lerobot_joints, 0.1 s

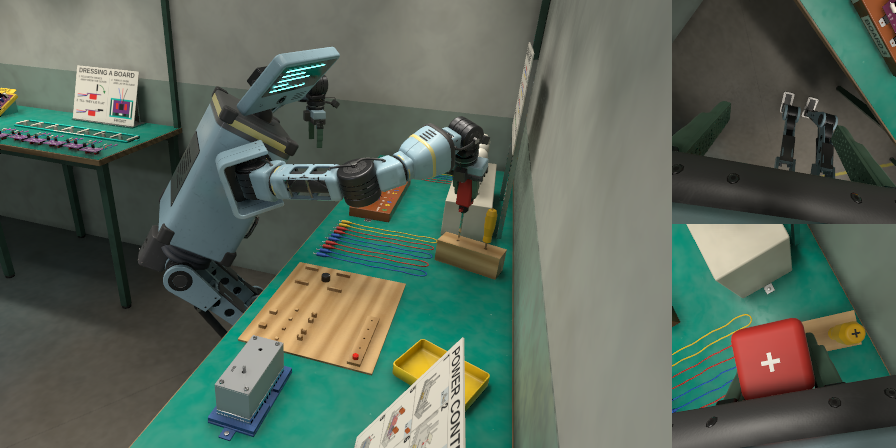R joints 136 52 -84 62 102 -88 -27, 648 -421 225, 33 27 -90, 63 -78 0, 42. L joints 142 51 -80 126 118 -103 79, 364 208 211, 1 0 -100, 0 -100 0, 110. Torso joints 367. Base. Camera -110 -1557 732, 28 86 -43, 96 -29 4
{"right_j1.pos": 135.5, "right_j2.pos": 52.2, "right_j3.pos": -84.2, "right_j4.pos": 61.6, "right_j5.pos": 101.8, "right_j6.pos": -88.0, "right_j7.pos": -27.1, "right_grip.pos": 38, "left_j1.pos": 142.4, "left_j2.pos": 51.4, "left_j3.pos": -79.9, "left_j4.pos": 126.2, "left_j5.pos": 117.9, "left_j6.pos": -103.2, "left_j7.pos": 79.5, "left_grip.pos": 100, "t1.pos": 367.1, "forward.pos": 0.0, "left.pos": 0.0, "turn_left.pos": 0.0}

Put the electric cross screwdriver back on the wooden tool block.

{"right_j1.pos": 134.9, "right_j2.pos": 52.6, "right_j3.pos": -84.1, "right_j4.pos": 62.4, "right_j5.pos": 101.7, "right_j6.pos": -87.4, "right_j7.pos": -26.9, "right_grip.pos": 18, "left_j1.pos": 142.4, "left_j2.pos": 51.4, "left_j3.pos": -79.9, "left_j4.pos": 126.3, "left_j5.pos": 117.9, "left_j6.pos": -103.2, "left_j7.pos": 79.5, "left_grip.pos": 100, "t1.pos": 367.1, "forward.pos": 0.0, "left.pos": -0.1, "turn_left.pos": 0.0}
